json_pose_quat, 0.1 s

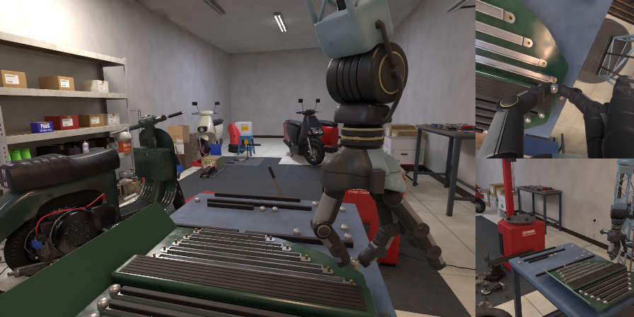R 398 55 903, 0 0 -100, -99 -12 0, 13, tips 0 -20 176, 30 116 165, 0 16 178, -30 110 168. Camera 524 501 1142, 14 -97 -18, -99 -13 -2
{"arm": {"position": [0.398, 0.055, 0.903], "rotation": [0.000, 0.749, -0.663, 0.000], "gripper": 0.013, "thumb": [0.000, -0.020, 0.176], "index": [0.030, 0.116, 0.165], "middle": [0.000, 0.016, 0.178], "ring": [-0.030, 0.110, 0.168]}}

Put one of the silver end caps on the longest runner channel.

{"arm": {"position": [0.399, 0.055, 0.886], "rotation": [0.001, 0.749, -0.662, 0.000], "gripper": 0.000, "thumb": [0.000, -0.018, 0.175], "index": [0.030, 0.117, 0.163], "middle": [0.000, 0.012, 0.176]}}
